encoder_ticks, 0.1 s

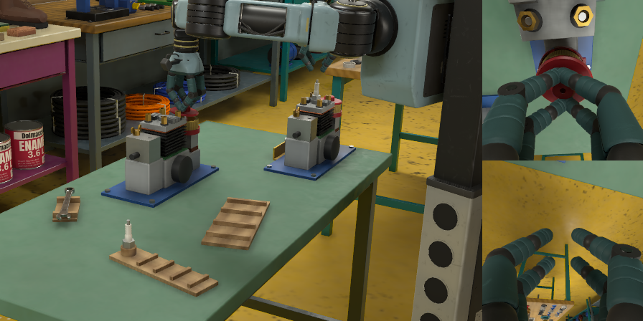R joints 96 43 -97 92 78 -92 17, 548 -247 220, 16 -25 -96, 84 54 0, 19, tips 19 -18 131, 19 17 131, -19 17 131, -19 -17 131. L joints 94 40 -102 77 -85 82 51, 559 234 172, 0 0 -100, 97 24 0, 0, tips 20 0 128, 19 -6 130, -19 0 128, -19 6 131. Torso joints 717. Base. Camera -837 1414 648, 67 -67 -32, -69 -72 3
3140,2538,948,3100,2931,999,2236,19,19,-18,131,19,17,131,-19,17,131,-19,-17,131,3118,2503,892,2929,1079,2979,2624,0,20,0,128,19,-6,130,-19,0,128,-19,6,131,717,0,0,2048

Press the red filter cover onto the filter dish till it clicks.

3140,2538,948,3100,2931,999,2236,18,19,-18,131,19,17,131,-19,17,131,-19,-17,131,3117,2504,892,2928,1078,2978,2622,0,19,-10,122,19,15,118,-19,16,117,-19,-17,117,717,0,0,2048
